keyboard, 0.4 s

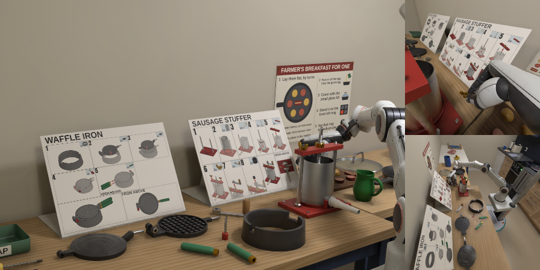R 391 622 2008, -30 88 -37, -90 -13 42, 0, tips 21 54 177, 23 75 179, 9 62 94, -14 58 84, -30 58 76. Base. Camera 691, 1 24 97, 100 -4 0

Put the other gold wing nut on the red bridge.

> d19 r91 s18 thumb 1 4 -1 index 0 -3 -1 middle 0 0 -2 ring -1 1 -2 little -1 0 -2
